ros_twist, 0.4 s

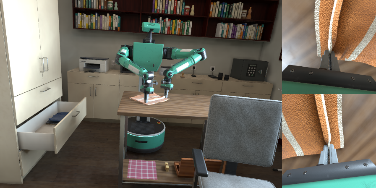R 721 19 463, 0 0 -100, 69 73 0, 5. L 531 197 465, 1 0 -100, -68 -73 0, 4. Base. Camera 2170 22 909, -97 -3 -26, -5 100 6

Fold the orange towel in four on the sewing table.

right_twist: {linear: {x: 0.001, y: 0.000, z: -0.001}, angular: {x: 0.00, y: 0.00, z: 0.00}}
right_gripper: {position: 0.005}
left_twist: {linear: {x: 0.004, y: 0.013, z: 0.000}, angular: {x: 0.00, y: 0.00, z: 0.00}}
left_gripper: {position: 0.004}
cmd_vel: {linear: {x: 0.000, y: 0.000}, angular: {z: 0.000}}
